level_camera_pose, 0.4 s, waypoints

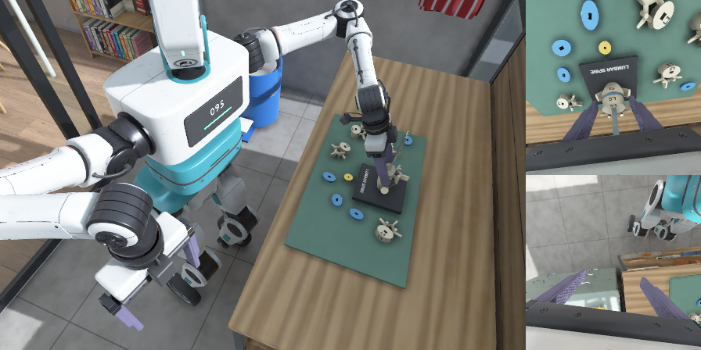R -160 610 209, 0 100 0, 60 0 80, 128. L 386 787 629, 41 90 -16, 37 0 93, 72. Base. Camera 889, 2 79 61, 100 -2 0
R460652302500600500560500580128 L596697407541590484537500593072 B500500500

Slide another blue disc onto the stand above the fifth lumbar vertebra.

L591694411541590484537500593069
